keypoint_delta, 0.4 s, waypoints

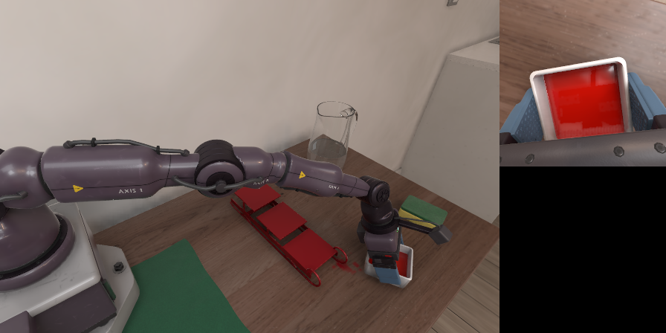R 303 512 346, 40 89 -21, -46 0 -89, 86. Camera 1320, 0 61 80, 100 0 0

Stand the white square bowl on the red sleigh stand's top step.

R484437503493498507520499516
